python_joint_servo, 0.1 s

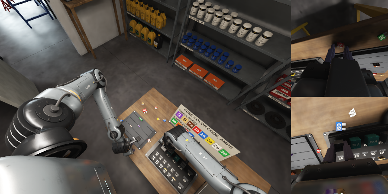R joints 73 -8 -122 77 -59 -10 -14, 353 63 70, -1 -1 -100, 19 -98 1, 27. L joints 38 50 -117 118 -8 -60 -81, 168 181 16, 19 -6 -98, 27 96 0, 30. Torso joints 739. Base. Camera 196 55 894, 27 40 -88, 84 -55 0
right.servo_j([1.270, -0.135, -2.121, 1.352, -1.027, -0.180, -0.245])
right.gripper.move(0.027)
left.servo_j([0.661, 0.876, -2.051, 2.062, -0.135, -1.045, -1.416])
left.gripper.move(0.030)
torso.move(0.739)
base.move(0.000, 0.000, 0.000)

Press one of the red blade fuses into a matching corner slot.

right.servo_j([1.249, -0.136, -2.138, 1.332, -0.999, -0.195, -0.258])
right.gripper.move(0.000)
left.servo_j([0.662, 0.879, -2.051, 2.068, -0.136, -1.048, -1.416])
torso.move(0.737)
